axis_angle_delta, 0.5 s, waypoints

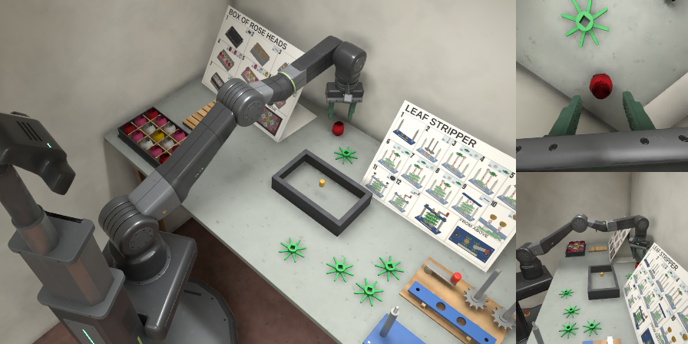R 648 -478 87, 0 0 -100, -26 97 0, 54. Base. Camera -513 -497 1151, 62 16 -77, 25 -97 0

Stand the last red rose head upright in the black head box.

position: -0.1 -0.1 -4.0; rotation: -0.97 -0.25 -0.05 0.1
base: 0.0 0.0 0.0
